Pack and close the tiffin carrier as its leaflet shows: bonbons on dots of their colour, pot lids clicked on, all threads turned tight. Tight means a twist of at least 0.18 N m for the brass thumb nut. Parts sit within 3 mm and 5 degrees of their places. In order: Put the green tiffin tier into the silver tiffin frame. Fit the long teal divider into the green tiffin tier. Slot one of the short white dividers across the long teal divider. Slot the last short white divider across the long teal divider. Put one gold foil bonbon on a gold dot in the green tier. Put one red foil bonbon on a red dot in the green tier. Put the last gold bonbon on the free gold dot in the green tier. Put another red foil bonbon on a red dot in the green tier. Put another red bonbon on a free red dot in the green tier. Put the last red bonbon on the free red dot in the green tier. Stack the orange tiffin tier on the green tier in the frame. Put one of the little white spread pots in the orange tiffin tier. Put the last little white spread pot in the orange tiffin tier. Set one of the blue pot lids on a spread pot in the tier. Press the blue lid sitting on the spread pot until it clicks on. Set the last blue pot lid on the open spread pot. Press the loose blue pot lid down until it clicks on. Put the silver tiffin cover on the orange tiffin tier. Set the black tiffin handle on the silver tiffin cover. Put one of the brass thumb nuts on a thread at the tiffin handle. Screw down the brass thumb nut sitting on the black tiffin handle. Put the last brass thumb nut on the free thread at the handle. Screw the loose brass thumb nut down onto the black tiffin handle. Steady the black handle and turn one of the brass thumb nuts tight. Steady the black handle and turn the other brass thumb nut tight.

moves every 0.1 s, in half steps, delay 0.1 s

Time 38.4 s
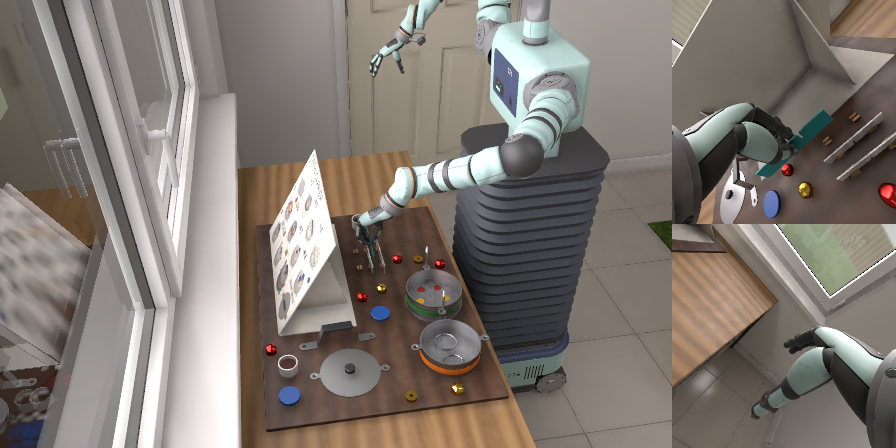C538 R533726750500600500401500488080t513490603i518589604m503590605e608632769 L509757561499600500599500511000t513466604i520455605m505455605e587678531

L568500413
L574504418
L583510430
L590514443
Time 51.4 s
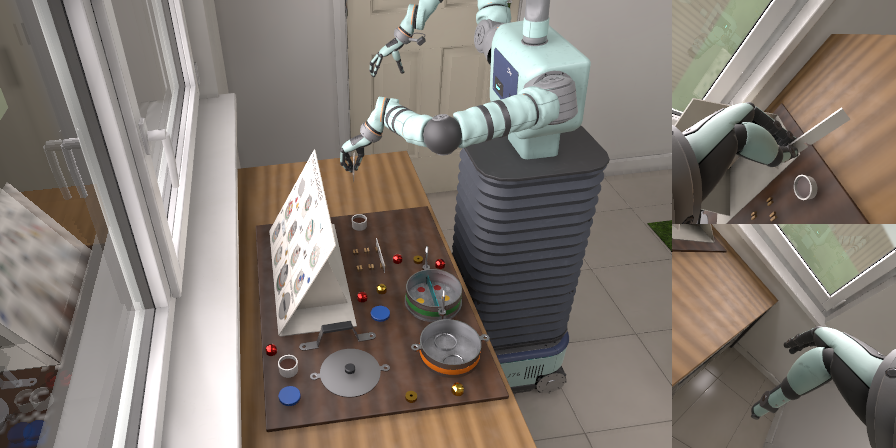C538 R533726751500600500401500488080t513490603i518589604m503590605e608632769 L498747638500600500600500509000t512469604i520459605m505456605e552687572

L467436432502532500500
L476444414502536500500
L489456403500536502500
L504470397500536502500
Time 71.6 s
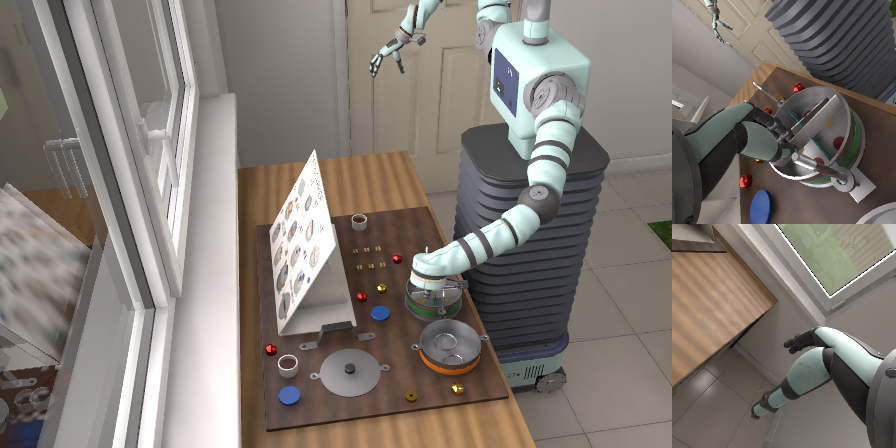C538 R533726750500600500401500488080t513490603i518589604m503590605e607632769 L540773530502600507504507400000t513466605i521455606m506456606e600709530

L502500502
hold
L500500502
hold
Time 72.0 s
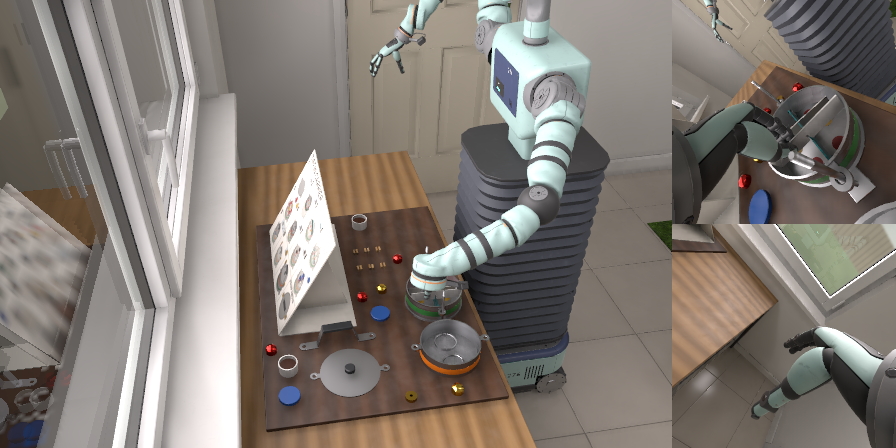C538 R533726750500600500401500488080t513490603i518589604m503590605e607632769 L540774530502600507504507400000t513466605i521455606m506456606e600710530

hold
hold
L504502502
L504506502
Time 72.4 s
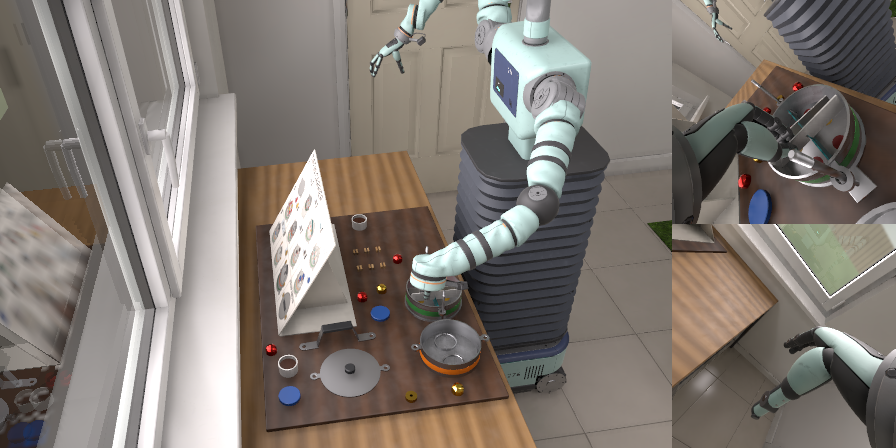C538 R533726750500600500401500488080t513490603i518589604m503590605e607632769 L540774530502600507504507400000t513466605i521455606m506456606e599710530

L504506500
L502504500
hold
L502500502
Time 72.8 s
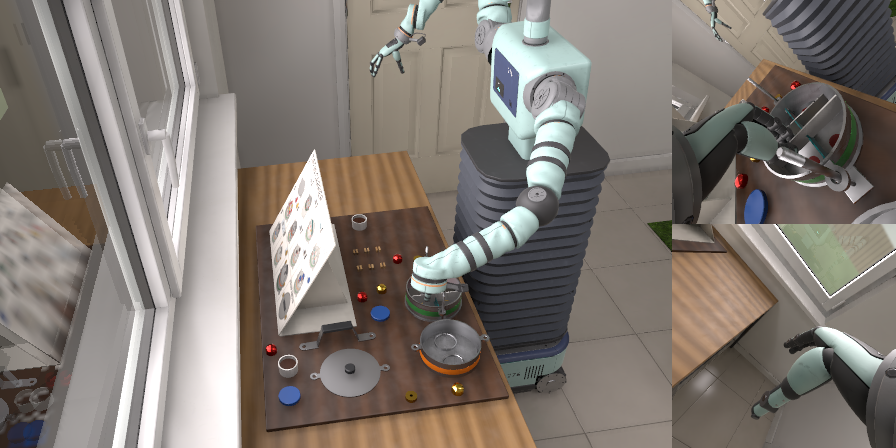C538 R533726750500600500401500488080t513490603i518589604m503590605e607632769 L540776530502600508504508400000t513466605i521455606m506456606e599711531

hold
L502498500
L502500500
L502502500
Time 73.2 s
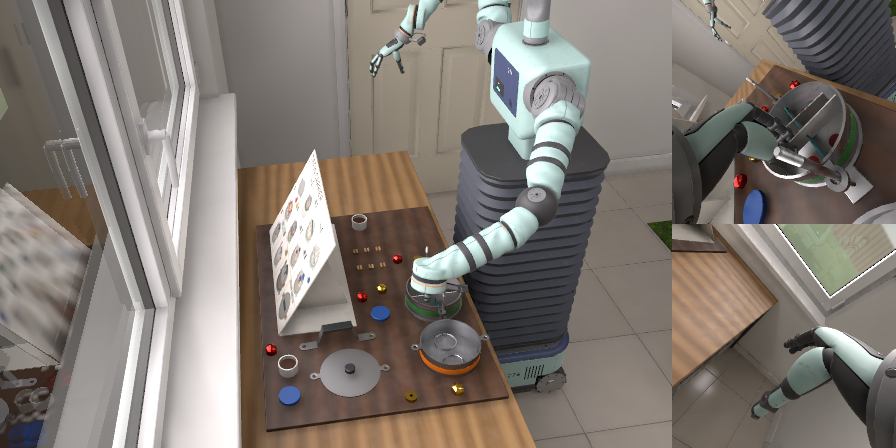C538 R533726750500600500401500488080t513490603i518589604m503590605e607632769 L540777530502600508504507400000t513466605i521455606m506456606e599711531

L502504500
L502508502
L502510502
L504510502t502494498
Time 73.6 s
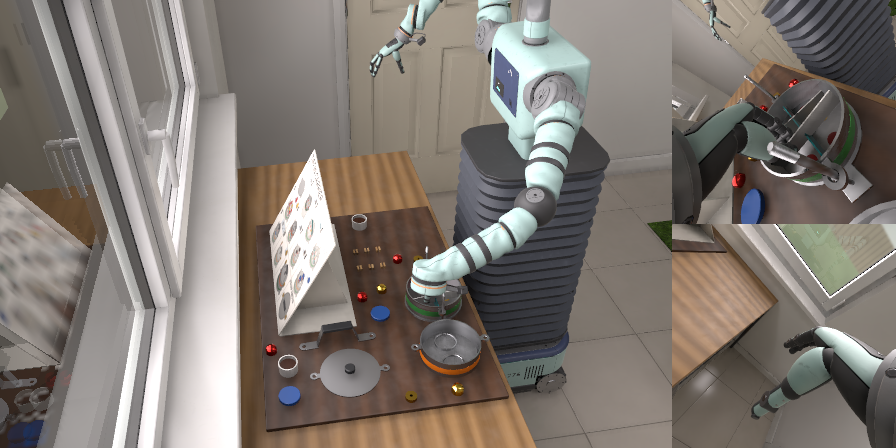C538 R533726750500600500401500488080t513490603i518589604m503590605e608632769 L540778530502600507504507400000t513466605i521455606m506456606e598712531

hold
L502502500
hold
hold
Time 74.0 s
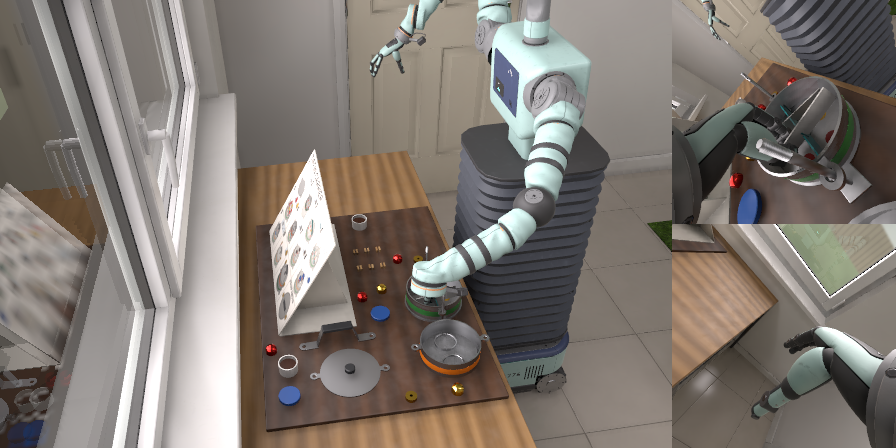C538 R533726750500600500401500488080t513490603i518589604m503590605e607632769 L540779530502600507504507400000t513466605i521455606m506456606e598713532

L504496502498500504500
L504494500499500508500
L504494500499500510500
L504492498499498512500
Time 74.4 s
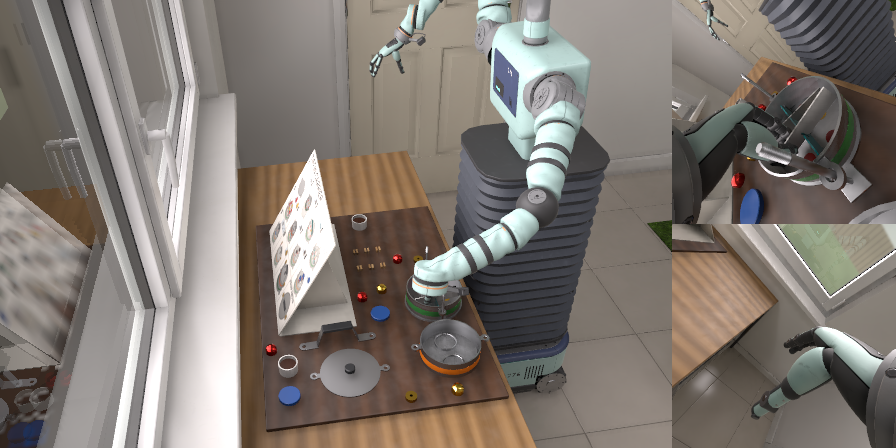C538 R533726750500600500401500488080t513490603i518589604m503590605e607632769 L540779530499600507503507400000t514466605i521455606m506456606e601712530

L506492496499498512500
L506494498499500510500
L502498500
L502500500
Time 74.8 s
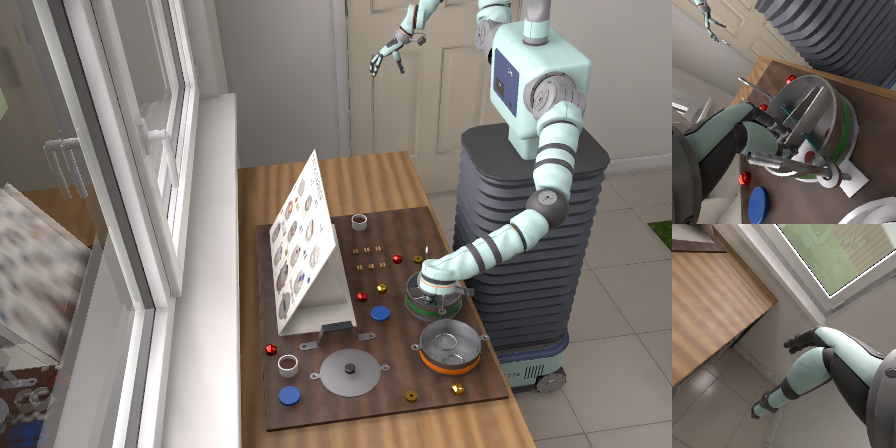C538 R533725750500600500401500488080t513490603i518589604m503590605e607632769 L540778529491599506504506400000t514466605i521455606m506456606e605712529

L502502500
L502502502
L502502502
L502502500
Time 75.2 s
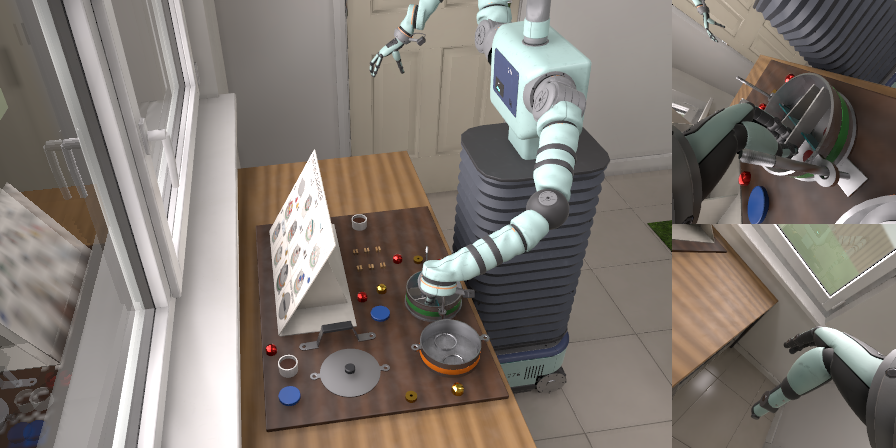C538 R533726750500600500401500488080t513490603i518589604m503590605e607632769 L540779529491599506503506400000t514466605i521455606m506456606e605712529

hold
hold
hold
L502500502
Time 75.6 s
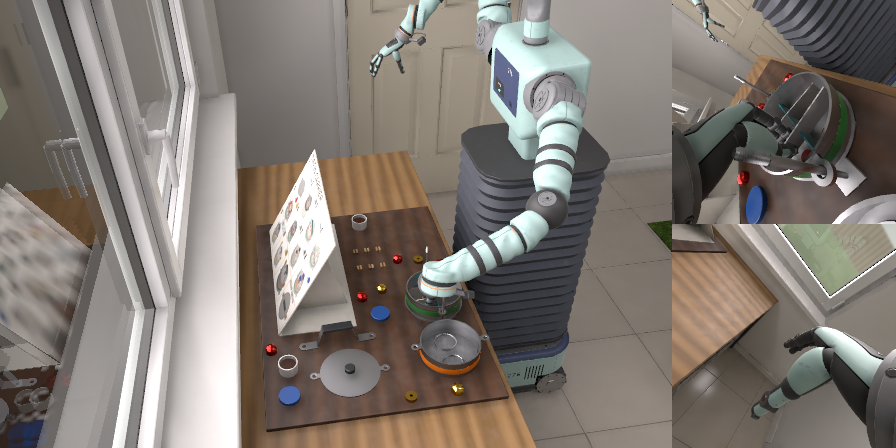C538 R533726750500600500401500488080t513490603i518589604m503590605e607632769 L540780529491599506503506400000t514466605i521455606m506456606e605713530

L502502502
L500502502
L500502502
L502500500
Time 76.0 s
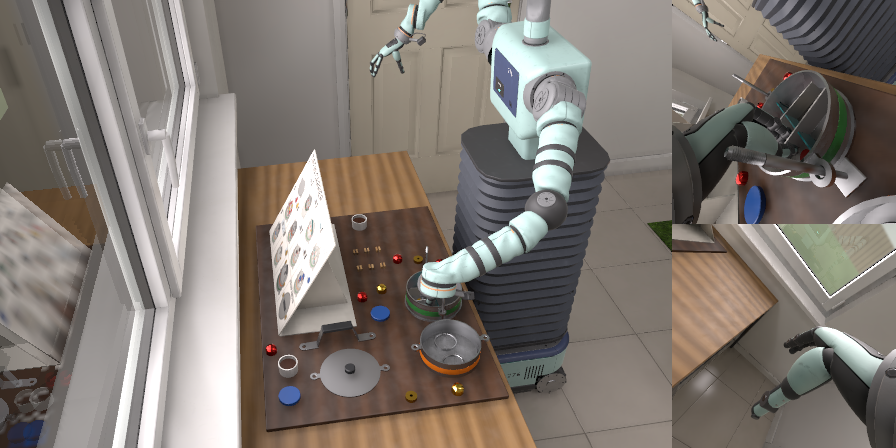C538 R533726750500600500401500488080t513490603i518589604m503590605e607632769 L540781529491599506503506400000t514466605i521455606m506456606e604713530

L502498500
L502498502
L502498504
L502496504
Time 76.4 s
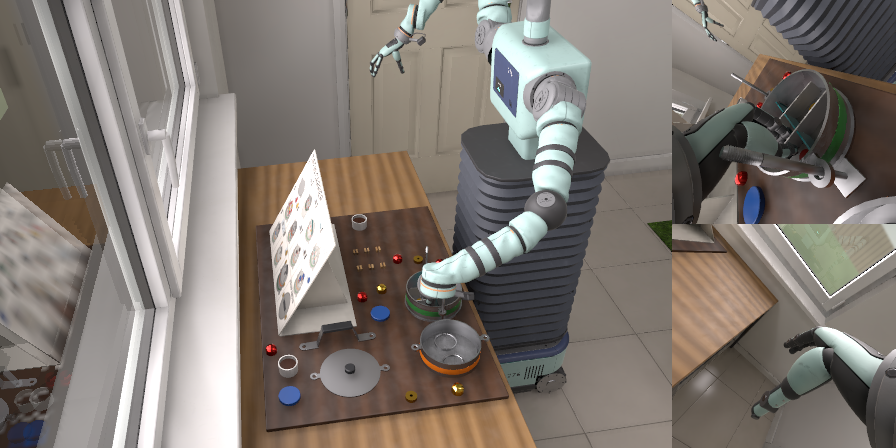C538 R533726750500600500401500488080t513490603i518589604m503590605e607632769 L540781530491599506504506400000t514466605i521455606m506456606e604714530

L502496504
hold
hold
L500498502500504500500
L500498502500506500500t501496499m499502499
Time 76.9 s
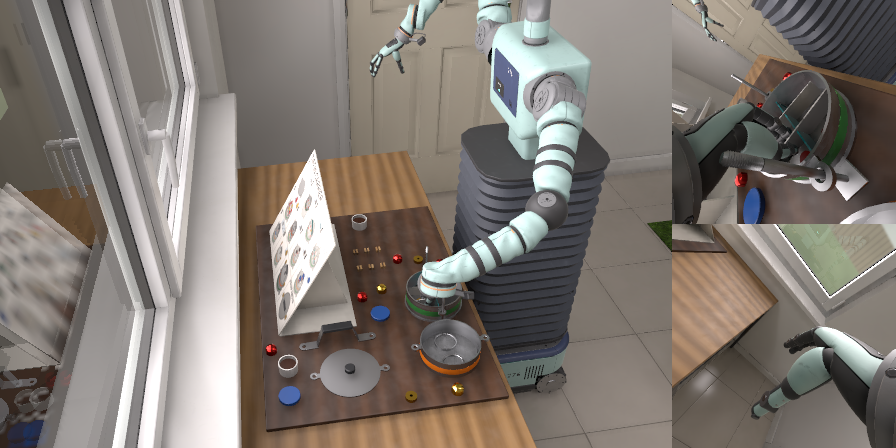C538 R533726750500600500401500488080t513490603i518589604m503590605e607632769 L540781530491599506503506400000t514466605i521455606m506456606e605713530

Lt500499500i500501500m500501500
Lt500501500i500499500m500499500
Lt500501500i500499500m500498500
Lt500502500i500498500m500498500
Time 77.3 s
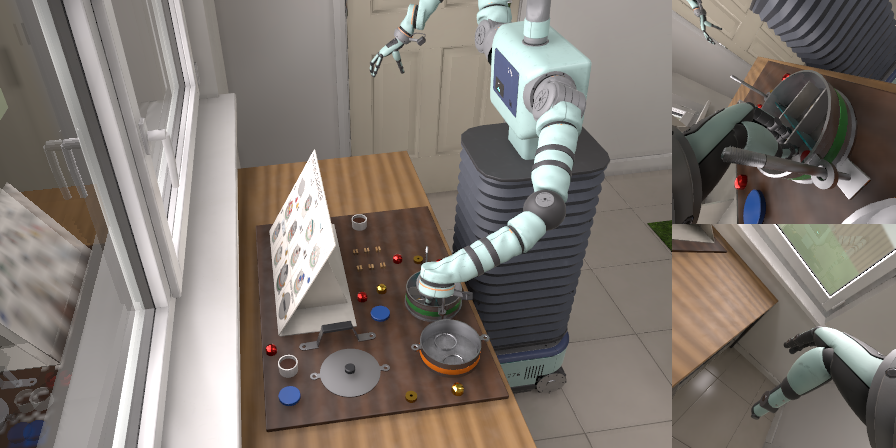C538 R533726750500600500401500488080t513490603i518589604m503590605e607632769 L540781530491599506501506400000t514467605i521454606m506456606e604714530

Lt500502500i500497500m500497500
L502496502t500505500i500494500m500494500
Li499495499
hold
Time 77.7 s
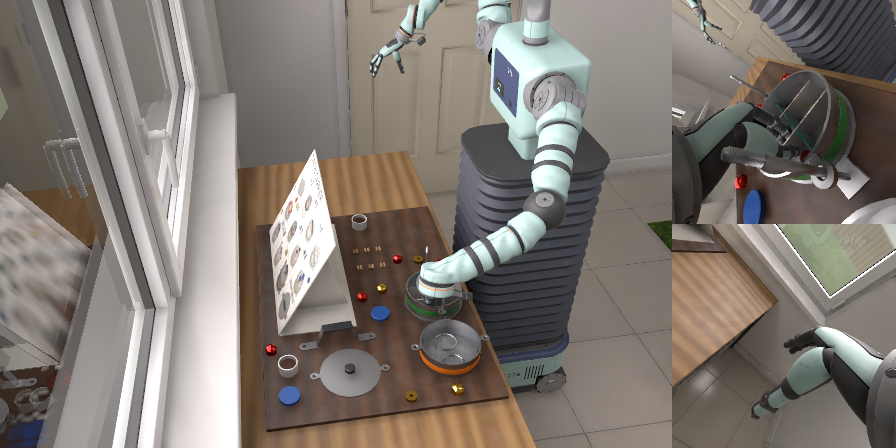C538 R533726750500600500401500488080t513490603i518589604m503590605e607632769 L540781530491599506501506400006t513470605i521451606m506452606e604714530

Li499499500
Lt499501499
hold
hold
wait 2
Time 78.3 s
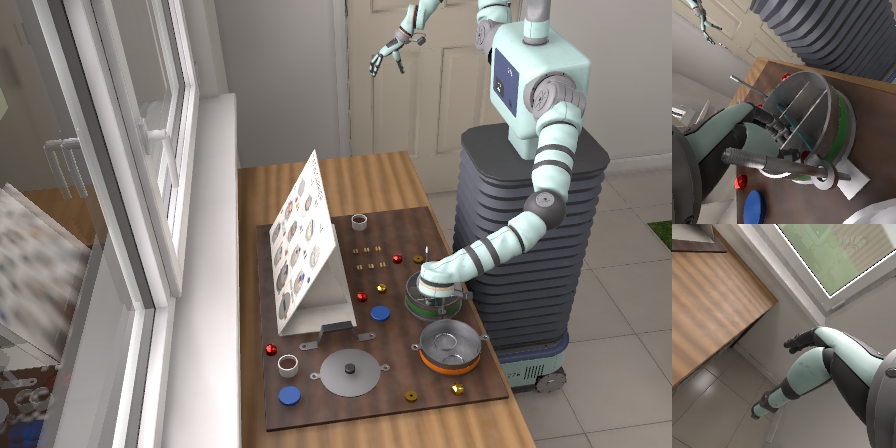C538 R533726750500600500401500488080t513490603i518589604m503590605e607632769 L540781530491599506501506400013t513474604i520448606m506449606e604714530

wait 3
L502494500
L502486500
L502474504
L501466510500500498500
L499466520498500496500
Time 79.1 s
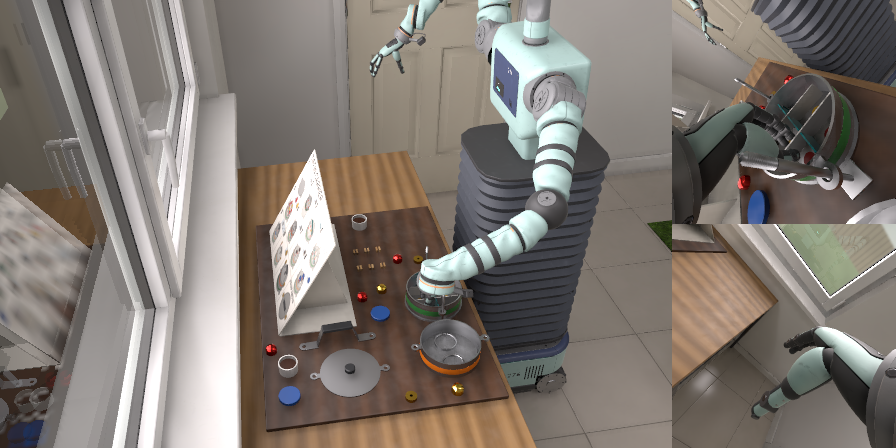C538 R533726750500600500401500488080t513490603i518589604m503590605e607632769 L540778530491599506501506400013t513474604i520448606m506449606e605712529

L497476538495500492500
L496490554493500488500e496486496
L497500546493500490500
L498506528498500494500
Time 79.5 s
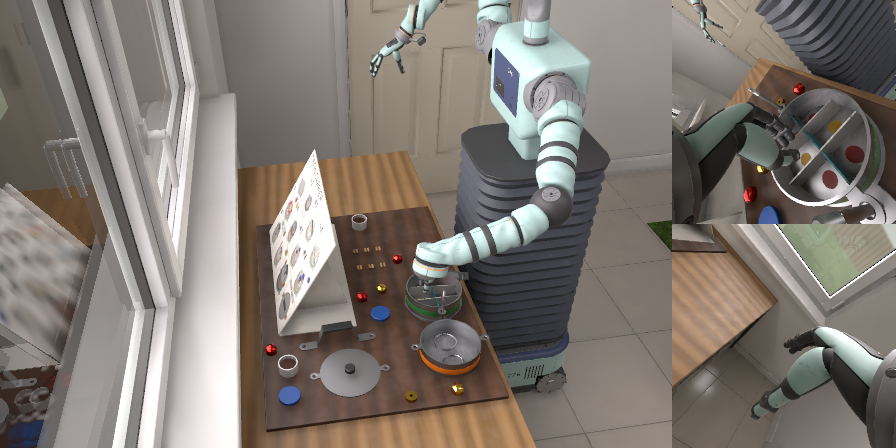C538 R533725750500600500401500488080t513490603i518589604m503590605e607632769 L540774538497600502501502400013t513474604i520448606m506449606e606709528

L499506512500500496500
hold
hold
hold
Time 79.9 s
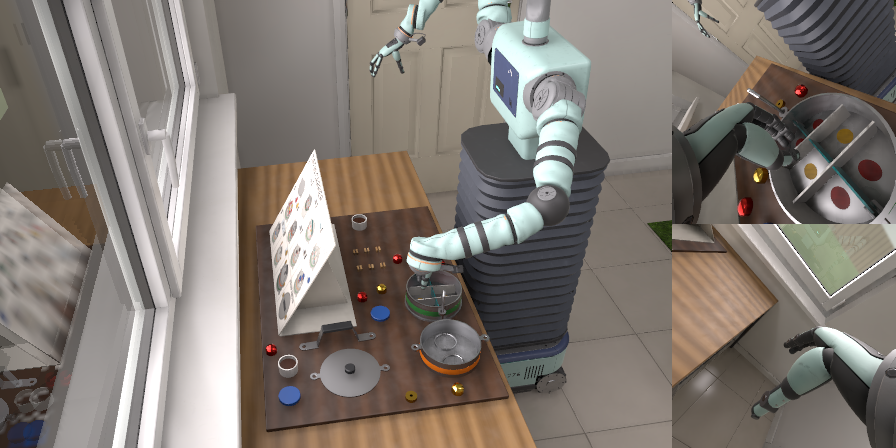C538 R533726750500600500401500488080t513490603i518589604m503590605e607632769 L539775541500600500501500400013t513474604i520448606m506449606e604709528

L504504502
L504512502
L504516502
L504516502
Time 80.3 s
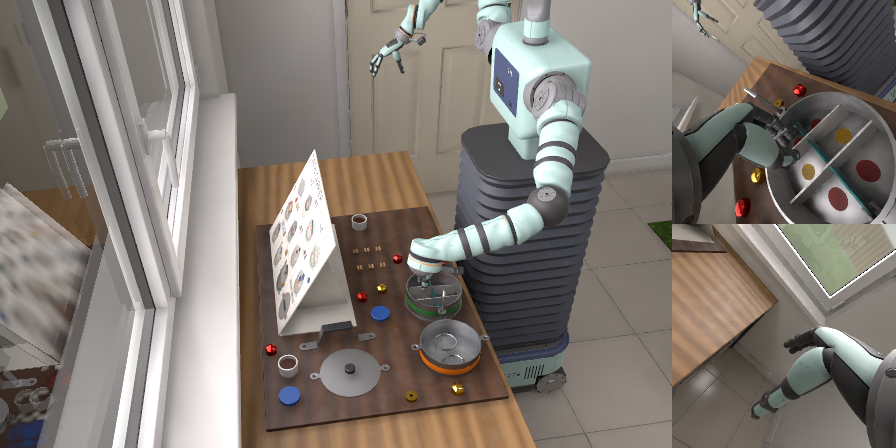C538 R533726750500600500401500488080t513490603i518589604m503590605e607632769 L540777542500600501501501400013t513474604i520448606m506449606e604711529

hold
L502502502m499498500
L500500502498498500500
L500498502t500496500i500507499m500505500
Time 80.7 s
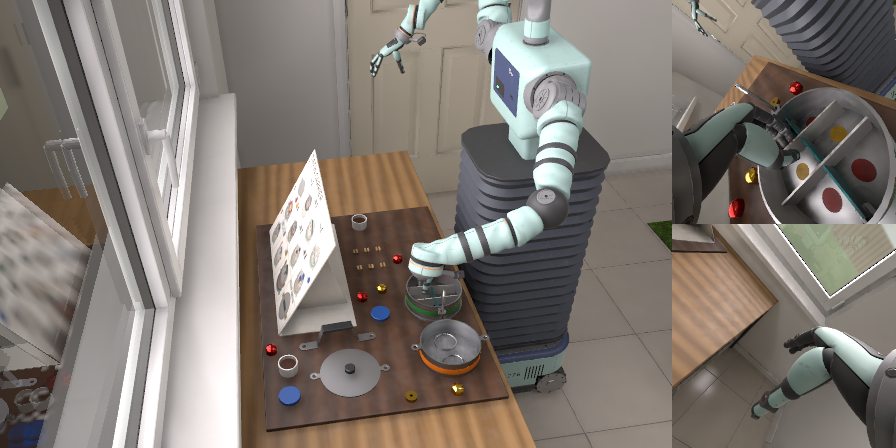C538 R533725750500600500401500488080t513490603i518589604m503590605e607632769 L540779541500600501501501400012t513474604i520448606m505450605e604711529

Lm500505500
Lt500496500m500505500
Lt500496500i500505500m500506500
Lt500496500i500504500
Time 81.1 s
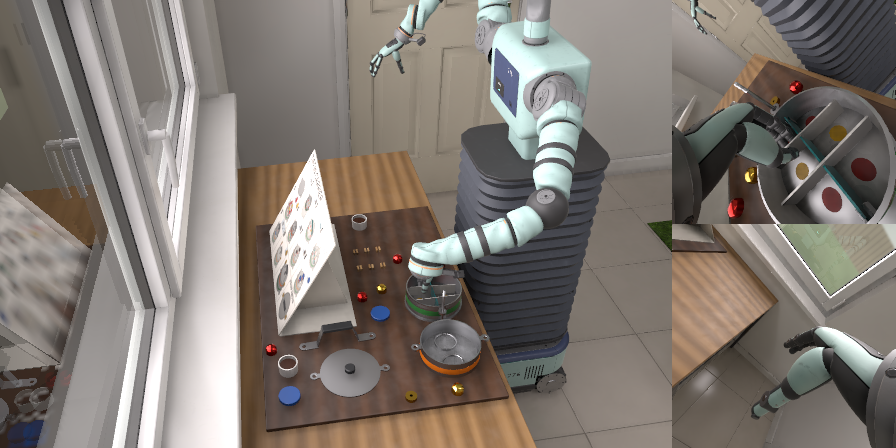C538 R533726750500600500401500488080t513490603i518589604m503590605e607632769 L540779542500600500502500400004t513470604i520454605m505454605e604711529

Lt500496500
Lt500498499i500501499m500501499
Lt501496498m499502498
Lt501495498i499502499m499504498
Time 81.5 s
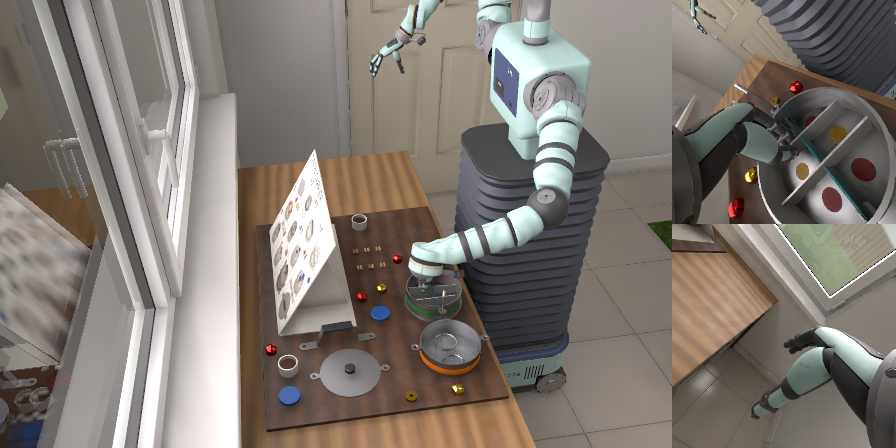C538 R533725750500600500401500488080t513490603i518589604m503590605e608632769 L540779542500600500502500400000t513469605i520457605m506457606e604711529

Li499503500
Lm500503499
hold
hold
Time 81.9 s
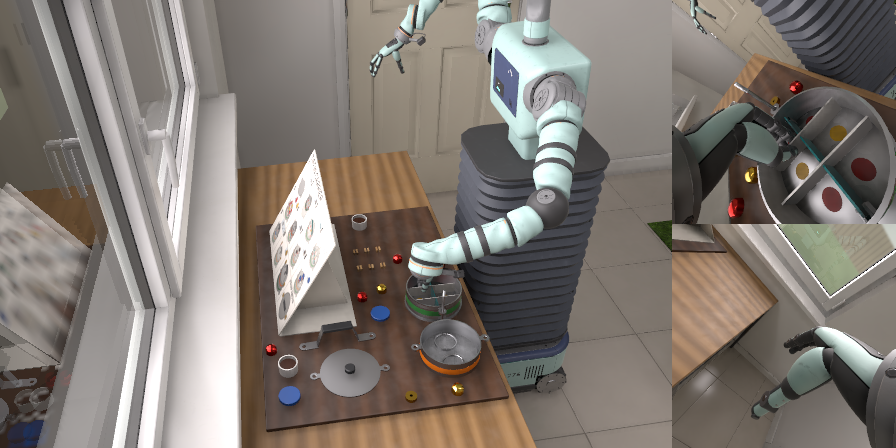C538 R533726750500600500401500488080t513490603i518589604m503590605e607632769 L540779542500600500502500400000t513468604i520457606m505458605e604711529

L502498500504500502500
L502496498508500501500
L502496496510500501500
L502498496510500501500
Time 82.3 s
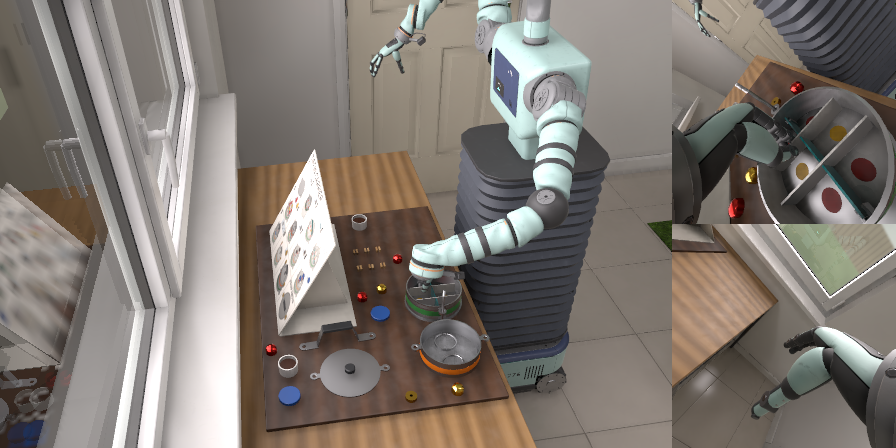C538 R533726750500600500401500488080t513490603i518589604m503590605e607632769 L540779542500600503502503400000t513469604i520457606m505458605e604712529

L502498498510500501500
L502496500508500501500
L502496500504500502500
hold
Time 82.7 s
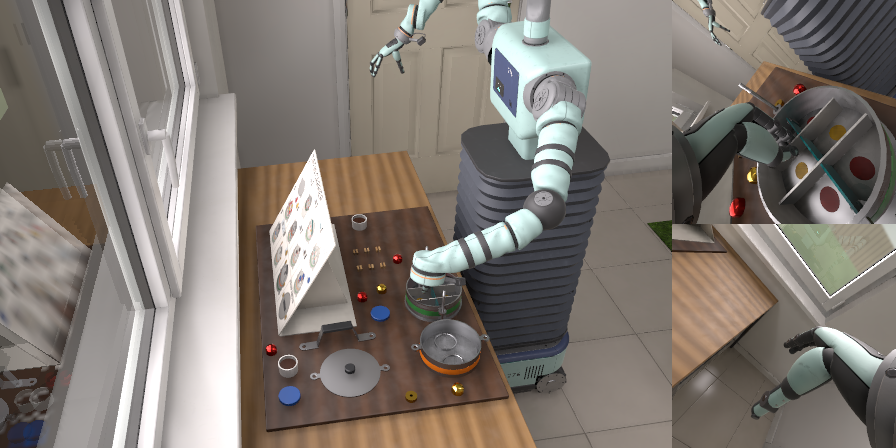C538 R533726750500600500401500488080t513490603i518589604m503590605e607632769 L540779541499599510502510401000t513469604i520457606m505458605e603713530

L502498500
hold
Lt499495499m500502499
hold
L502496502500498500500
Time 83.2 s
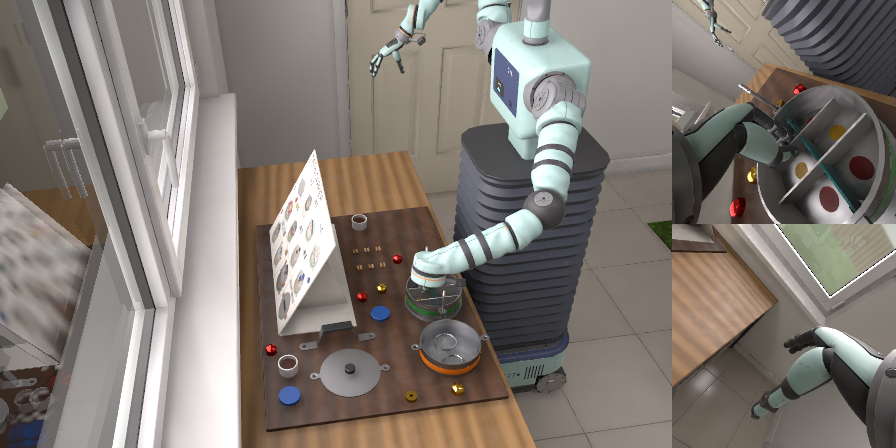C538 R533726750500600500401500488080t513490603i518589604m503590605e607632769 L540779541498599511502511401000t513469604i520457606m505458605e603713530

L502498502500496500500
hold
L502496502500498500500
hold
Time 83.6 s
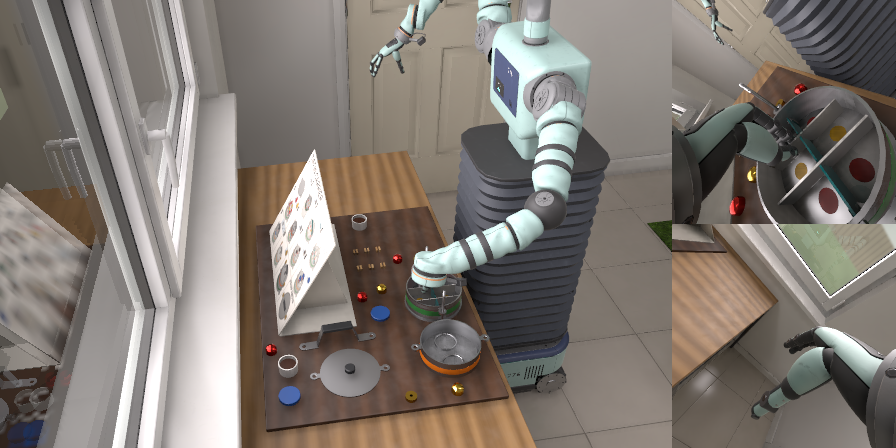C538 R533726750500600500401500488080t513490603i518589604m503590605e607632769 L540779541498599511504511401000t512468605i520457606m506457606e604713530

hold
L502498500500496500500
L502498500500494500500
L502498500500492502500
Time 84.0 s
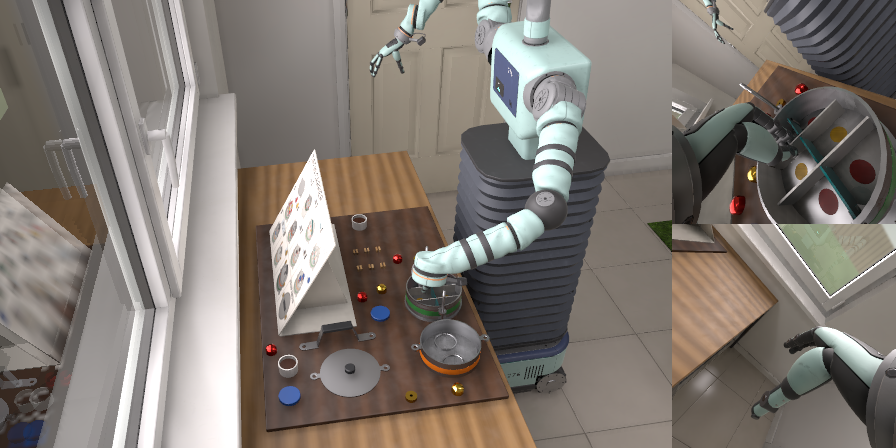C538 R533726750500600500401500488080t513490603i518589604m503590605e607632769 L540779541498599511506511401000t512468605i520457606m506457606e604713530

L502498498500492502500t500496499i500502499m500502499
L502496500500496500500t500499500i500501500m500501500
Lt500501500i500499500m500499500
Lt500501500i500498501
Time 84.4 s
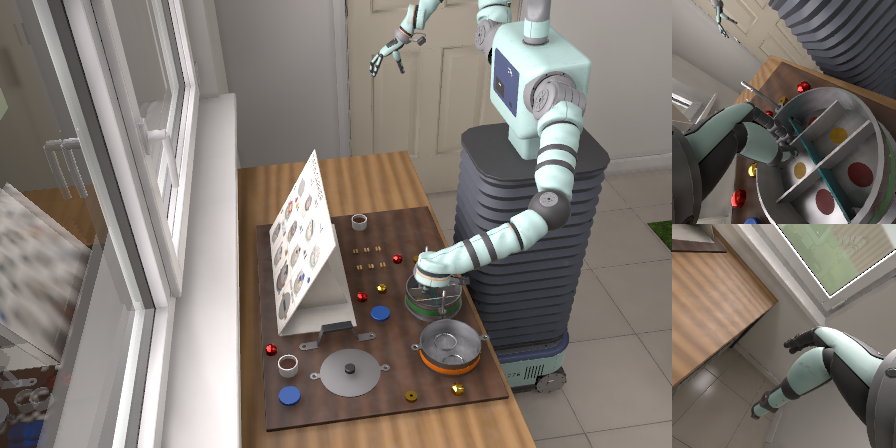C538 R533726750500600500401500488080t513490603i518589604m503590605e607632769 L540779541497599511510511401000t512469605i520457606m506457606e606713529

L502498500t500502499i500498500m500498499
Lt500503500i499497500m500497500
Lt500506500i499493500m500493500
Lt500504500i500492500m500493500
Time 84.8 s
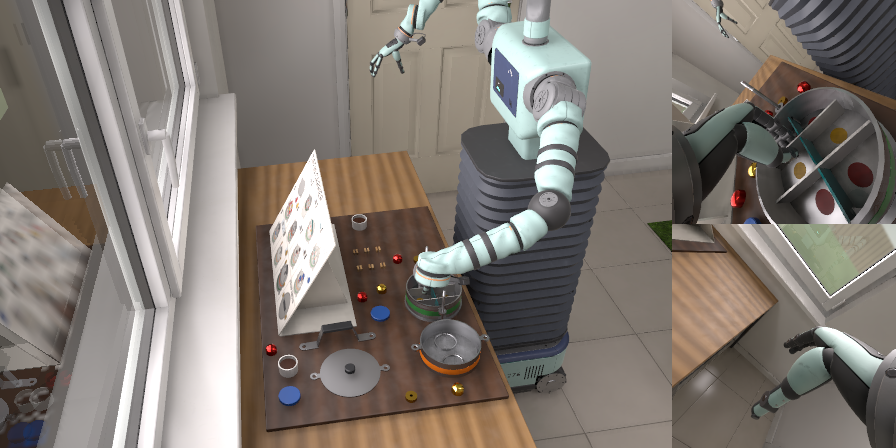C538 R533726750500600500401500488080t513490603i518589604m503590605e607632769 L540779541498599511510511401004t512471604i519455606m506454606e606713529

Lt501501500
Li501497500
hold
Lt500499500
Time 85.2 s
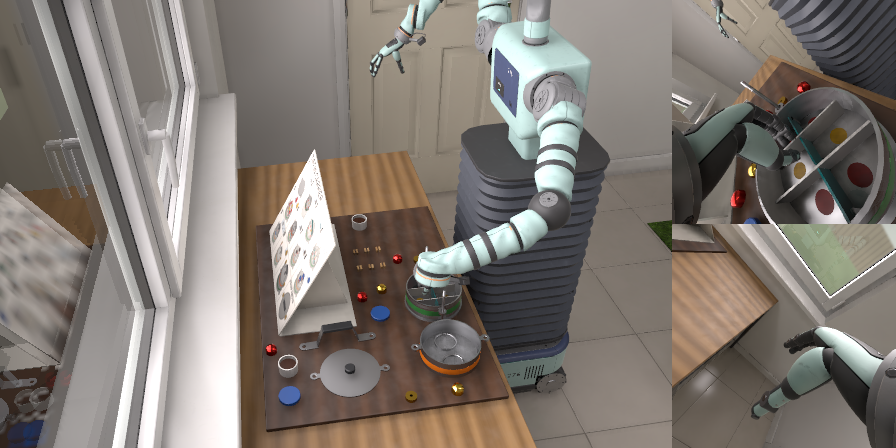C538 R533726750500600500401500488080t513490603i518589604m503590605e607632769 L540779541498599511510511401013t513474605i520448606m506448605e606713529

Li500501500
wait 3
L500494500
L500486500
L502474502
L502456502
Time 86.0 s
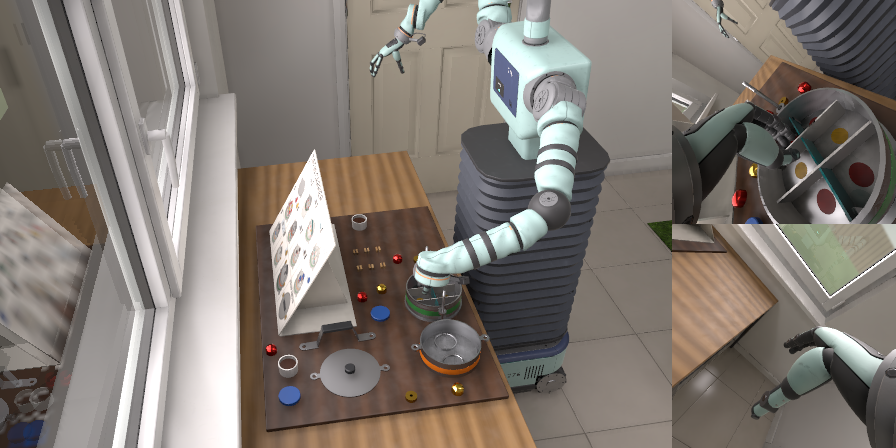C538 R533726750500600500401500488080t513490603i518589604m503590605e607632769 L540778541498599511510511401012t513473605i520449606m506448605e606713529

L502438502
L502424500
L502416500
L502426500
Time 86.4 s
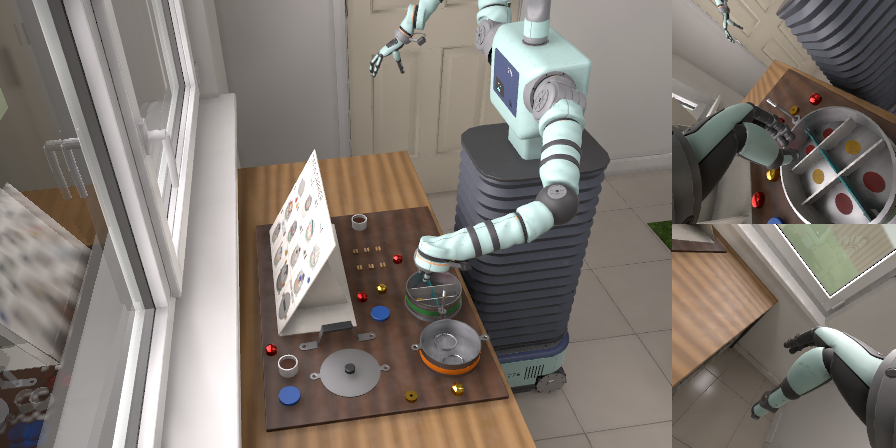C538 R533726750500600500401500488080t513490603i518589604m503590605e607632769 L540766541497599511510511401012t513473605i520449606m506448605e609706526

L502444502
L502468502
hold
hold
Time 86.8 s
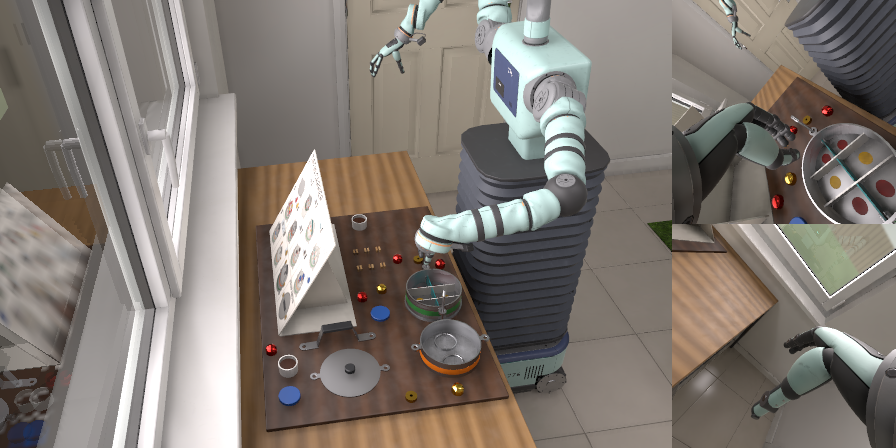C538 R533726750500600500401500488080t513490603i518589604m503590605e607632769 L540754541497599511510511401012t513473605i520449606m506448605e610699524

hold
hold
Li500499500
Lt500504501i500494501m499503498
Lt500515502i499482502m498512488
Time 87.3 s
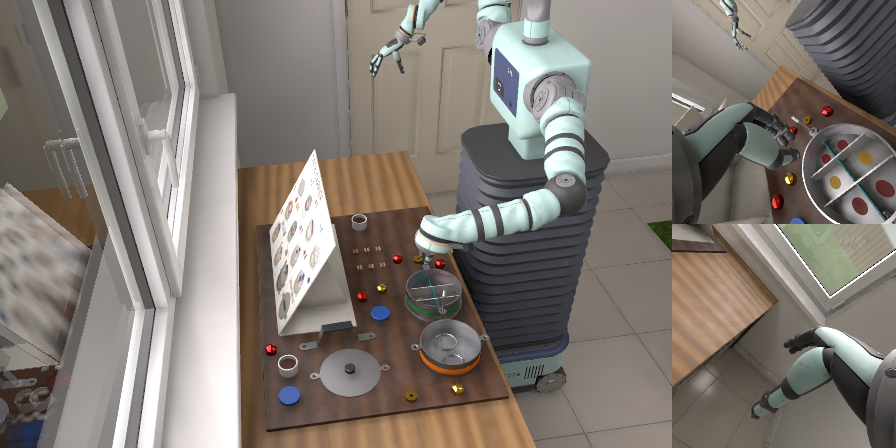C538 R533726750500600500401500488080t513490603i518589604m503590605e607632769 L540754541498599511510511401012t513473605i520448606m506448605e610699524

Lt500528501i498470500m499515473
Lt500532498i495469497m500511465
Lt500525497i495479496m501504473
Li495490497m501501485
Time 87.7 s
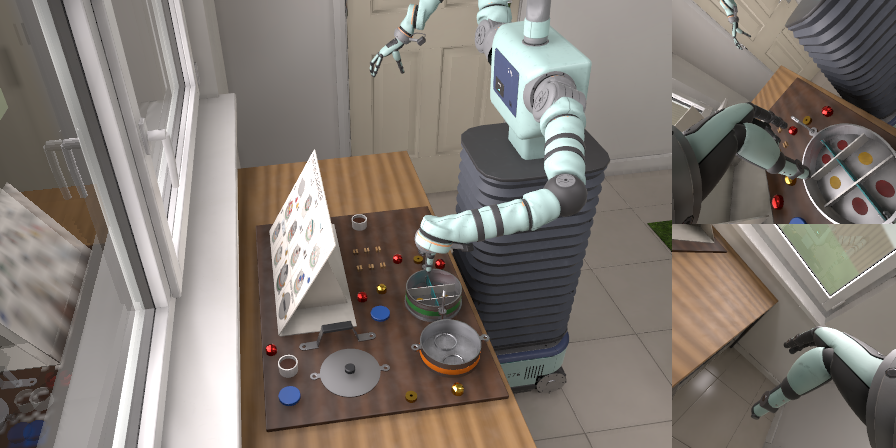C538 R533726750500600500401500488080t513490603i518589604m503590605e607632769 L540754541498599511510511401053t512504605i516415605m505464570e610699524

hold
Lm500500496
Lm500499497
hold
Lm500500499
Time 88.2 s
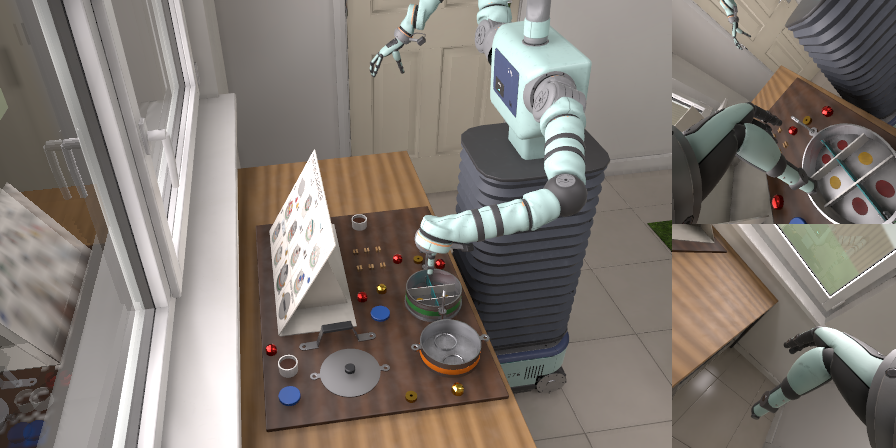C538 R533726750500600500401500488080t513490603i518589604m503590605e607632769 L540754541498599511510511401060t512510603i513411604m505463562e610699524

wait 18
L486490503500494500500t500495501i499505501
L473486508498488502500t500489501i499512501
L465494511498486502500t500485501i500516501
L463506511498486502500t500487500i500514500e474506506
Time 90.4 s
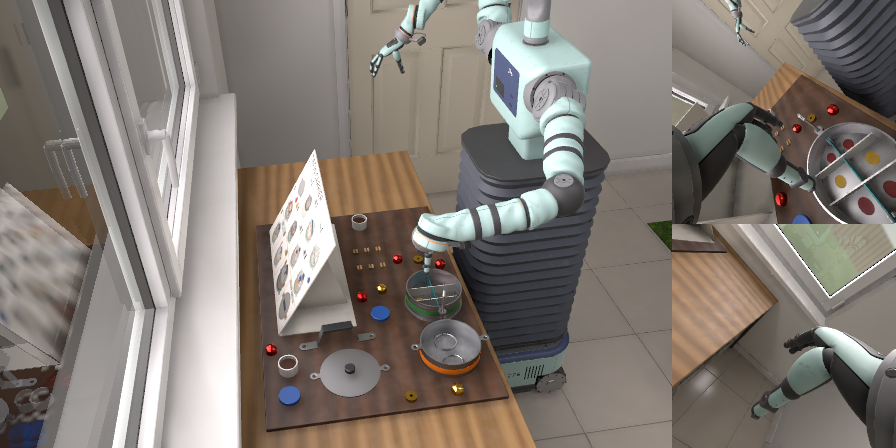C538 R533725750500600500401500488080t513490603i518589604m503590605e607632769 L537753542497599510515511402053t513506604i512417605m505463562e609699524

L463516511496486502500t500489500i500513500e477510508
L467520510496484502500t500488500i500508500
L469524510498484502500t500494500i500505500
L471526508498486502500t500496500i500504500
